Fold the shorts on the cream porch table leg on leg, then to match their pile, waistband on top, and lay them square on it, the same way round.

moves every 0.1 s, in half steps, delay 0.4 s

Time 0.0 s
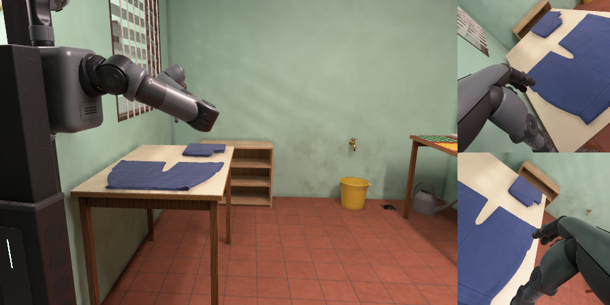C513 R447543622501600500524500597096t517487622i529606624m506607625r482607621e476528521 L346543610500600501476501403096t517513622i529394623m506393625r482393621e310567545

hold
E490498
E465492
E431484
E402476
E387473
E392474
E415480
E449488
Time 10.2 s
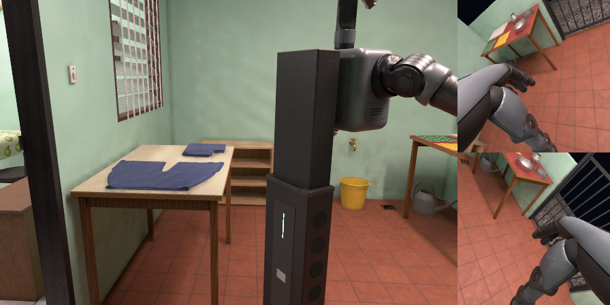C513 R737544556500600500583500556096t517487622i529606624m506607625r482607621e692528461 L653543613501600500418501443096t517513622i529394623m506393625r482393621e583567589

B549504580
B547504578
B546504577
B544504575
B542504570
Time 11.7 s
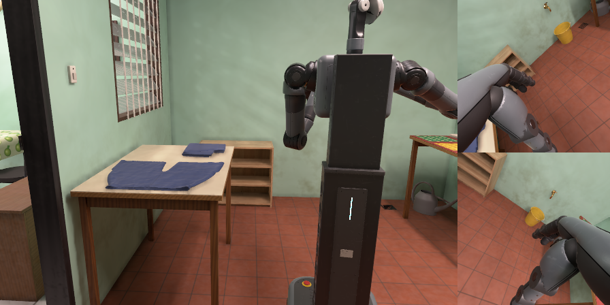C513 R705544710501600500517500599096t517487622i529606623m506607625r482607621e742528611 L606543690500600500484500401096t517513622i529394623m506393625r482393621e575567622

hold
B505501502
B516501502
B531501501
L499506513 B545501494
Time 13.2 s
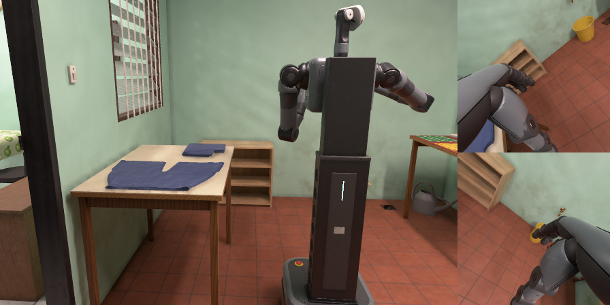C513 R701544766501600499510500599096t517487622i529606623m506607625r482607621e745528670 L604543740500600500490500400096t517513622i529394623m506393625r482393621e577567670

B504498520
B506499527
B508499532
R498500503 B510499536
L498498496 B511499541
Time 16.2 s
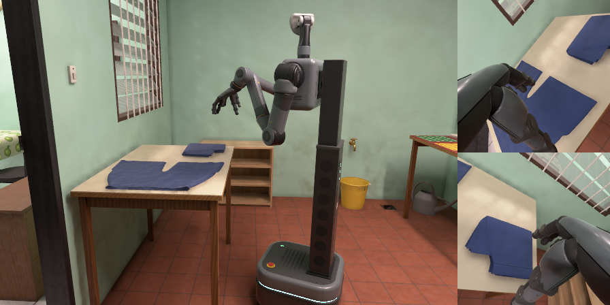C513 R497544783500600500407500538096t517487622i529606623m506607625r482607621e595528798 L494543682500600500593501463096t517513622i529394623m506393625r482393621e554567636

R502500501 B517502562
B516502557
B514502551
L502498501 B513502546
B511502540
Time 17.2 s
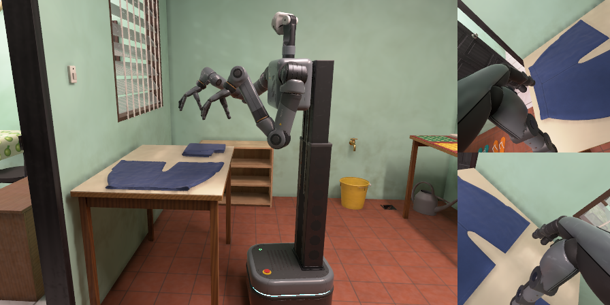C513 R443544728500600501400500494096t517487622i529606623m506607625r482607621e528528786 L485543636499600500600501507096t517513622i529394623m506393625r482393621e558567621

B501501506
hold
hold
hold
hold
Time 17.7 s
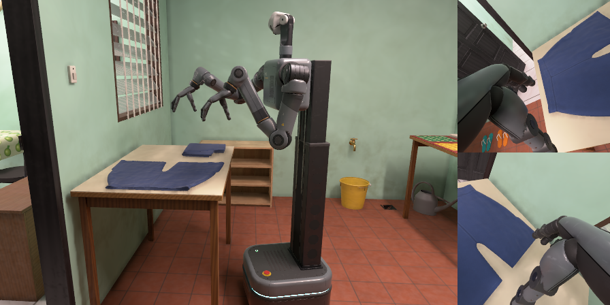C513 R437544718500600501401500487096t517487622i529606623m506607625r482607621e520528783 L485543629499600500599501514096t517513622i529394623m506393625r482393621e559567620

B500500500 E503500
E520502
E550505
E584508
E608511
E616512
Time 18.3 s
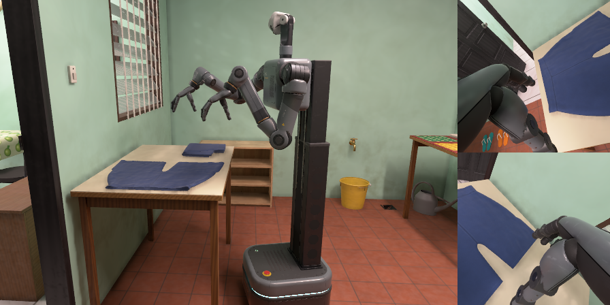C513 R437544718500600501401500487096t517487622i529606623m506607625r482607621e520528783 L485543629499600500599501514096t517513622i529394623m506393625r482393621e559567620

E606511
E578508
hold
hold
hold
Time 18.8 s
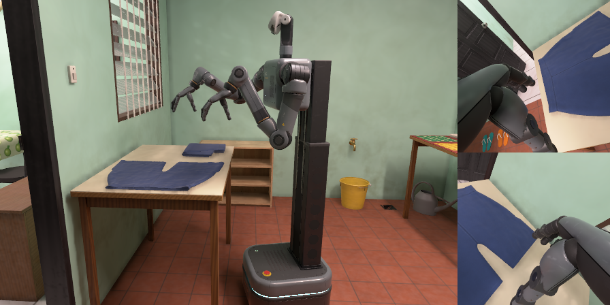C513 R437544718500600501401500487096t517487622i529606623m506607625r482607621e520528783 L485543629499600500599501514096t517513622i529394623m506393625r482393621e559567620

hold
hold
hold
hold
B503500500
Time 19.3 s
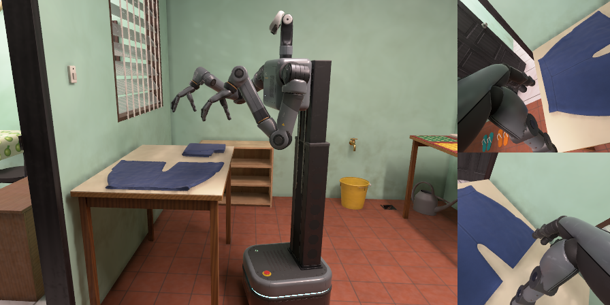C513 R437544718500600501401500487096t517487622i529606623m506607625r482607621e520528783 L485543629499600500599501514096t517513622i529394623m506393625r482393621e559567620

B514500500
B530500500
B544500498
B552500496
B553499496
B548499496
B537499498
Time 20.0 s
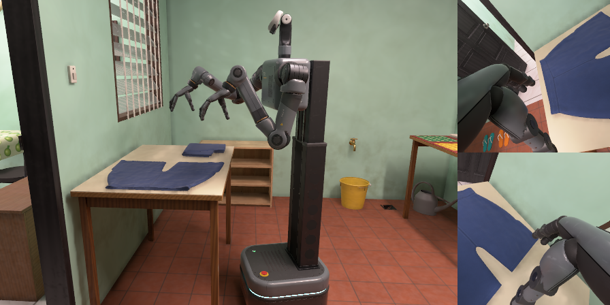C513 R427543715499600501401499486096t517487622i529606623m506607625r482607621e508528780 L476542626499600500599501515096t517513622i529394623m506393625r482393621e549567618

B521499500
hold
hold
hold
hold
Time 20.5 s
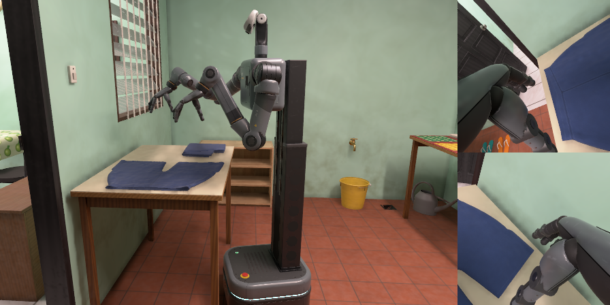C513 R403544713501600501401501487096t517487622i529606623m506607625r482607621e487528778 L451543624500600500599500514096t517513622i529394623m506393625r482393621e526567615

hold
hold
hold
hold
hold
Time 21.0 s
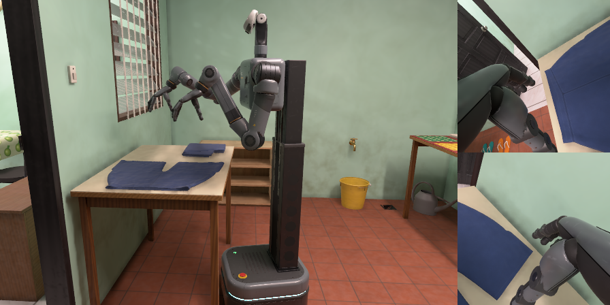C513 R405543713500600501401500487096t517487622i529606623m506607625r482607621e487528778 L453542624499600500599501514096t517513622i529394623m506393625r482393621e526567615

hold
R498504500 L498504500 B500500500
R500514500e500512500 L500514500e500512500
R502526500e500528500 L502526500e498528500
R502540500e500540500 L502540500e500540500
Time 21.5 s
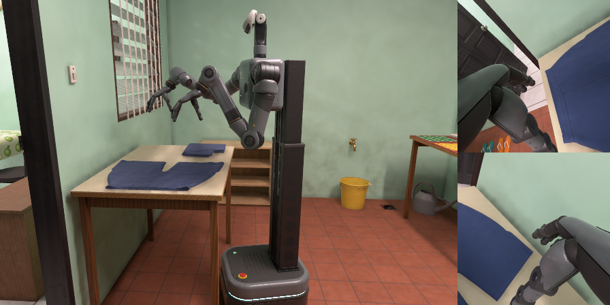C513 R404543713500600501401500487096t517487622i529606623m506607625r482607621e487528778 L453543624499600500599501514096t517513622i529394623m506393625r482393621e526567615

R498550500e502546500 L498550500e508544499
R498550500e502546500 L498550500e508544499
R500546500e502542500 L500546500e506542499
R502540498e500540500 L502542500e502542500
R500540500e500542500 L502540500e500542500
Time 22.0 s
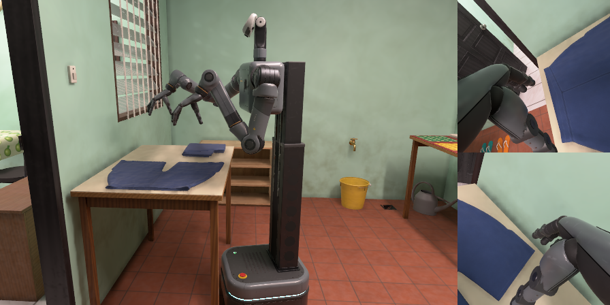C513 R404551713500600501401500487096t517487622i529606623m506607625r482607621e487536778 L453550624499600500599501514096t517513622i529394623m506393625r482393621e528575615

R500540500e500542500 L500540500e498542500
R500540500e500542500 L498540500e496542500
R500540500e498542500 L500540500e496542500
R500536500e498540500 L500536500e494542501
R500528500e496536499 L500528500e486538502
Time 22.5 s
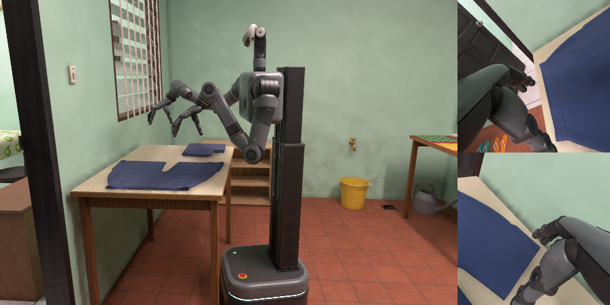C513 R404564713500600501401500487096t517487622i529606623m506607625r482607621e487548778 L452563624499600500599501514096t517513622i529394623m506393625r482393621e528586614

Le488522501
hold
hold
hold
hold
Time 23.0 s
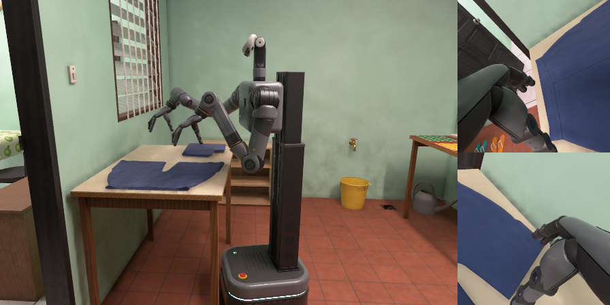C513 R404572713500600501401500487096t517487622i529606623m506607625r482607621e487557778 L452571624499600500599501514096t517513622i529394623m506393625r482393621e526596615

R496504500t500501501i500499501m500498500r500498500 L496502499t500499500i500501500m500502500r500502500
R492504503t500507502i499493501m500493500r501493500 L490504497t500493502i499507501m500507500r501507500e497500510
R487504508500502500500t500511502i499489501m500488500r501488500 L479504496500502500500t500489502i499511501m500512500r501512500
R481506512t500514501i499486501m500488500r501488500 L471506497t500486501i499514501m500512500r501512500
R476510515500504500500t500513500i499488500m500488500r501488500 L459508497500504500500t500487500i499513500m500512500r501512500
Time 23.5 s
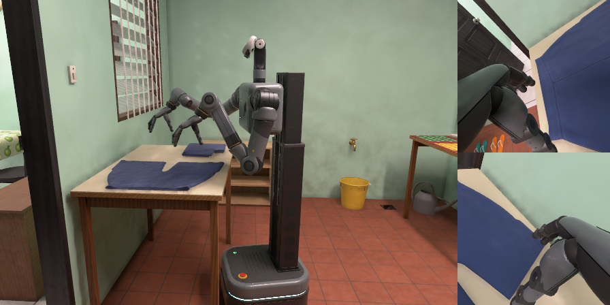C513 R404572713500600501401500487096t517487622i529606624m506607625r482607621e486557778 L452571624499600500599501514096t517513622i529394623m506393625r482393621e526596615

R470514516t500510500i499488500m500488500r501488500 L451510494500504500500t500490500i499512500m500512500r501512500e475494481
R462516519500504500500t500510500i499490500m500488500r501489500 L443514495500504500500t500489500i499510500m500512500r501512500e470490455
R456518520500506500500t500510500i500495500m500497500r501493500 L435518492500506500500t500490500i500505500m500503500r501507500e468486439
R452522520500506500500t500502500i500499500m500499500r500499500 L428520491500506500500t500498500i500501500m500501500r500501500e466482436
R448524520500506502500t500502500i500498500m500498500r500498500 L424522491500506502500t500498500i500502500m500502500r500501500e463478432
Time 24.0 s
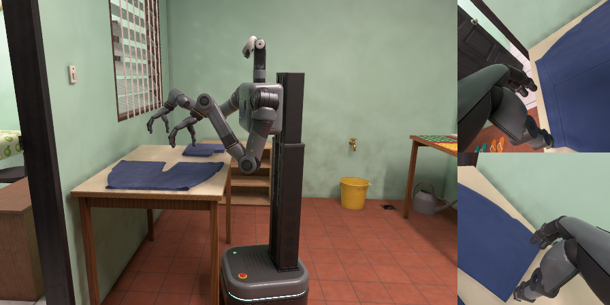C513 R399574716500600501401500489070t517504624i527589625m506591625r483591621e485557777 L444573623500600500599500512070t517497624i527411625m506409625r483409621e521595615

R446528523500506502500t501515498i499490499m500493499 L419526494502506502500t501485498i499510499m500507499e463476444
R446530521500506500500t500501500i500499500m500498500 L416530492502508502500t500499500i500501500m500502500
R444532519500508500500t500506500i500497500m500497500 L412532493500508502500t500494500i500503500m500503500
R443532515500508502500t499493500i500505500m500501500 L413536495500508500500t499507500i500495500m500499500
R443534511498508502500 L413538497500508500500
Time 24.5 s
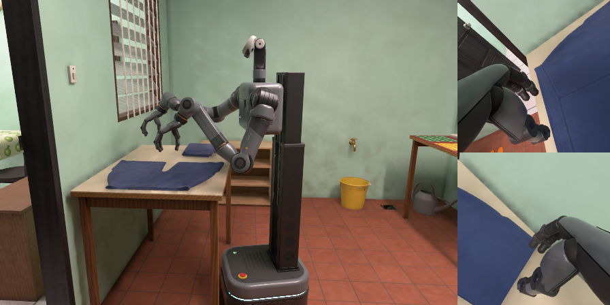C513 R387580722500600501400500494054t517512624i527582625m506583625r484582621e481558773 L426578621500600499600500507054t517488624i527419625m506417625r484417621e511589598

R443536509498508500500m500501500 L415538496500508502500m500499500
R445536509500506502500i500501500 L417538496500506502500
R448536504502506502500 L419540498500506502500
R450536502 L425542499
R454536500500504502500 L429542499498504502500
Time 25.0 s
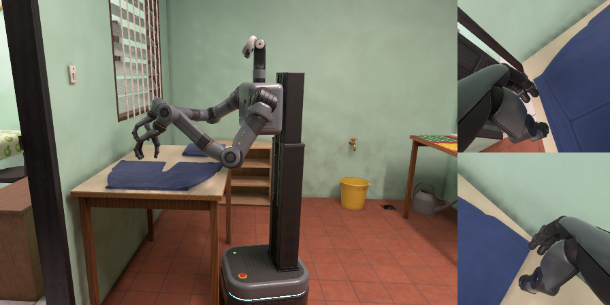C513 R371589726501600500400501501050t517514623i527581625m506581624r484581621e474558765 L402586620501600500600499499050t517486623i527420624m506419624r484418621e499583598

R458534499500504502500 L436542500498504502500
R461532497500504502500 L444540503500504502500
R467528496 L452536502500504502500e470470504
R473526495500502500500 L458532501e473468495
R477520495 L466528500e476472501
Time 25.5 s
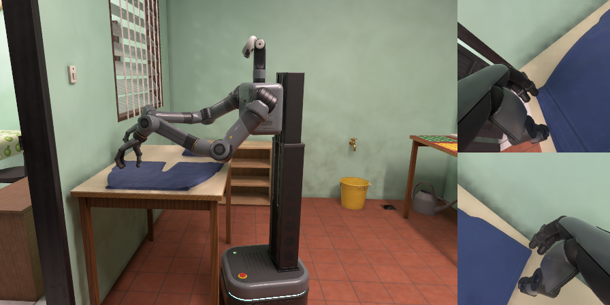C513 R358599727501600500400501505051t517513623i527581625m506581624r484581621e466558755 L381597619501600500600499495051t517487623i527419624m506419624r484418621e488574600

R481516496500502502500 L474522501500502502500
R488512497500502502500 L482514502
R494508499 L490508501
L494502501
L500502500
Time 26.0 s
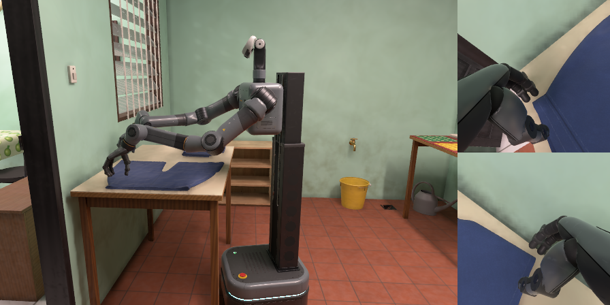C513 R349606726501600500400501507051t517513623i527581625m506581624r484581621e461556746 L369606619501600500600499493051t517487623i527419624m506419624r484418621e481567602

hold
hold
R500502500 L500502500
R500506500 L500506500
R500512500 L500512500
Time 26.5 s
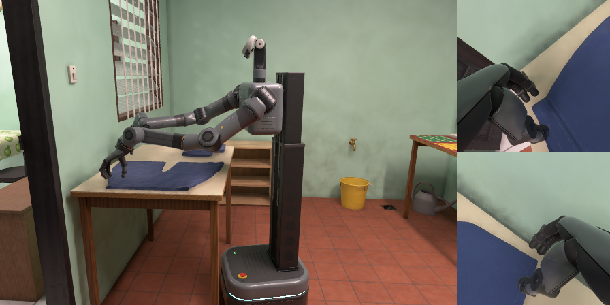C513 R348607726500600500400500508051t517513623i527581625m506581624r484581621e460556744 L367607619500600500600500492051t517487623i527419624m506419624r484418621e480566603

R500518502 L500516500
R500522502 L500522500
R500524502 L502524500e501502496
R500526502 L502524500e501500492
R500526502 L502524498e499498494
